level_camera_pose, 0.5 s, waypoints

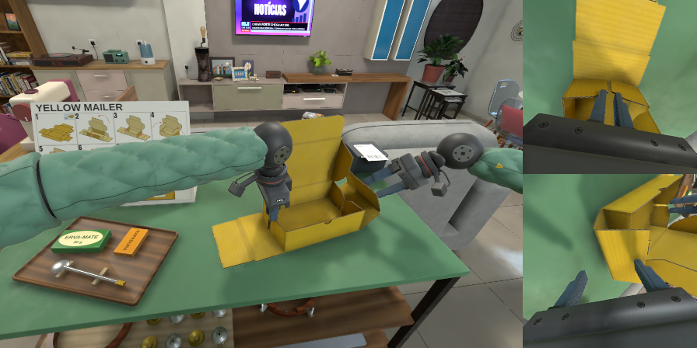R 336 414 546, -71 69 17, -71 -66 -27, 84. L 39 428 449, 7 99 12, -31 -10 94, 14. Camera 498, 2 57 82, 100 -3 0
R584604387429569517429434473084 L510607362507599512469490594014

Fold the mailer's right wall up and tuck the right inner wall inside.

R576609384417555506445419479054 L510612362506599515469487594014
